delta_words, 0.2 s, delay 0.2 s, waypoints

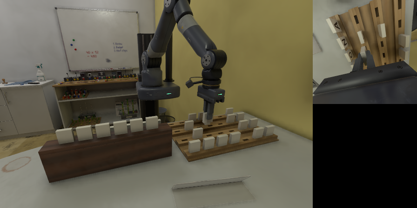R 209 241 536, 0 100 0, -27 0 96, 12. Base. Camera 359, -1 32 95, 100 3 0

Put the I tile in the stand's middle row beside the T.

R left 82 up 45 near 18 cw 1 close 12 B500501500
